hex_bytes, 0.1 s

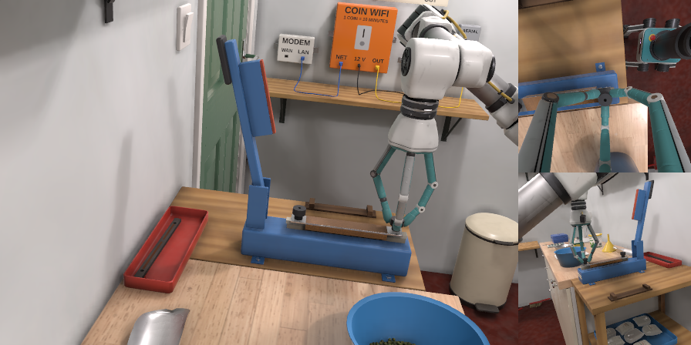R 288 450 889, 0 100 0, 70 0 -71, 19, tips 0 -15 199, 14 8 199, -14 9 198. Camera 545, 3 39 92, 100 -8 0

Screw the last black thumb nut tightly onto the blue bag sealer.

8088008058017FFACCF97800800800800800800800800800
